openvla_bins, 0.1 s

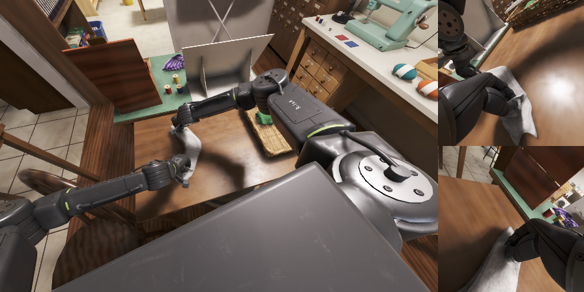R -192 -76 728, -4 54 84, -67 -64 37, 0, tips 13 40 102, 17 48 106, 3 46 105, -10 41 102, -23 43 92. L -135 97 627, 5 51 86, -24 84 -48, 0, tips 14 -38 102, 17 -50 106, 3 -47 105, -10 -43 102, -23 -44 91. Base. Head -25 59. Camera 607, 0 -51 -86

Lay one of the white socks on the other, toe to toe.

126 127 129 128 128 128 0 127 121 131 128 132 130 128 130 129 128 130 128 128 130 128 127 130 127 128 128 128 0 127 135 131 128 124 130 128 125 129 128 126 128 128 126 128 128 128 128 128 128
